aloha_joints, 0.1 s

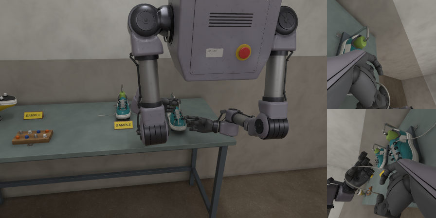R joints -23 -1 98 94 -66 4, 275 -1 930, -18 97 18, 93 23 -28, 11, tips 15 28 108, 23 65 109, 5 43 74, -11 40 66, -27 37 60. L joints -18 -4 115 71 -72 29, 338 11 1001, -23 -97 0, -91 22 36, 13, tips 15 -27 108, 23 -66 109, 5 -44 74, -11 -40 66, -27 -37 59. Torso joints 587. Base. Camera -737 297 1496, 89 -16 -43, -17 -99 3
[-0.306, -0.066, 2.013, 1.233, -1.261, 0.512, 0.13, 0.015, -0.027, 0.108, 0.023, -0.066, 0.109, 0.005, -0.044, 0.074, -0.011, -0.040, 0.066, -0.027, -0.037, 0.059, -0.401, -0.019, 1.708, 1.642, -1.151, 0.062, 0.12, 0.015, 0.028, 0.108, 0.023, 0.065, 0.109, 0.005, 0.043, 0.074, -0.011, 0.040, 0.066, -0.027, 0.037, 0.060, 0.587, 0.000, 0.000, 0.000]

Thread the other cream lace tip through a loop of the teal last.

[-0.306, -0.066, 2.013, 1.233, -1.261, 0.511, 0.13, 0.015, -0.027, 0.108, 0.022, -0.066, 0.109, 0.005, -0.044, 0.074, -0.012, -0.040, 0.066, -0.027, -0.037, 0.059, -0.400, -0.018, 1.708, 1.643, -1.151, 0.063, 0.12, 0.015, 0.028, 0.108, 0.022, 0.065, 0.109, 0.005, 0.043, 0.074, -0.011, 0.040, 0.066, -0.027, 0.037, 0.060, 0.587, 0.000, 0.000, 0.000]
